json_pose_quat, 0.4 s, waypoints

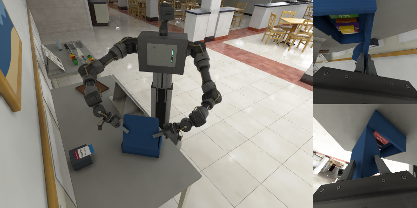R 589 -177 966, -1 70 -72, -71 -51 -49, 57. L 604 20 967, 10 -87 -48, 95 -7 32, 7. Base. Camera 1301 96 1764, -78 -8 -62, -12 99 3
{"right": {"position": [0.589, -0.177, 0.966], "rotation": [0.345, -0.857, 0.353, 0.146], "gripper": 0.057}, "left": {"position": [0.604, 0.020, 0.967], "rotation": [0.435, 0.682, 0.526, -0.263], "gripper": 0.007}, "base": [0.000, 0.000, 0.000]}

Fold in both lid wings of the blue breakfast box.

{"right": {"position": [0.563, -0.175, 0.943], "rotation": [0.345, -0.874, 0.336, 0.065], "gripper": 0.056}, "left": {"position": [0.573, 0.022, 0.948], "rotation": [0.516, 0.711, 0.451, -0.158], "gripper": 0.000}}
